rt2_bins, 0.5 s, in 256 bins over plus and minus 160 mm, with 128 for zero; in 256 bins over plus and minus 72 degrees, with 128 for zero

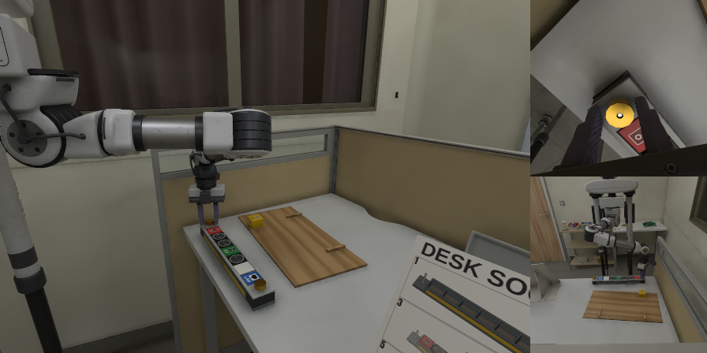R 591 216 57, 0 0 -100, 89 -46 0, 36. Base. Camera 326 -648 480, 46 84 -29, 87 -49 -1

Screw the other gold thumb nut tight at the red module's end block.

0 129 128 128 128 128 233 171 128 128 128
